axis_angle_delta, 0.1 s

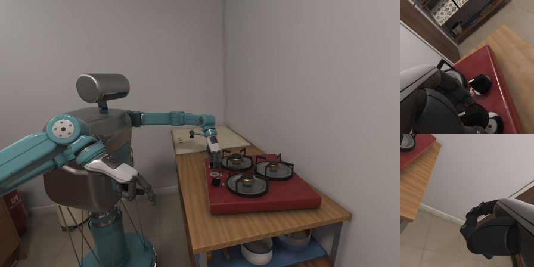R 403 -440 233, 0 0 -100, 99 -17 0, 0, tips 32 78 95, 29 110 121, 5 40 64. L 620 -2 119, 0 0 -100, -42 91 0, 29, tips 14 -24 124, 22 -69 126, 5 -67 125. Base. Camera 626 -828 529, -7 95 -29, 100 6 -5

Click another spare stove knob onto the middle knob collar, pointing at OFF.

right position: 0.0 0.0 0.0; thumb: 0.0 0.0 0.0; index: 0.0 0.0 0.0; middle: 0.0 0.0 0.0
left position: 0.0 0.0 -0.1; rotation: -0.48 -0.77 0.42 0.2; gripper: 1.4; thumb: 0.4 -2.3 -0.6; index: -0.2 1.6 -0.5; middle: 0.0 0.6 -0.2
base: 0.0 0.0 0.0
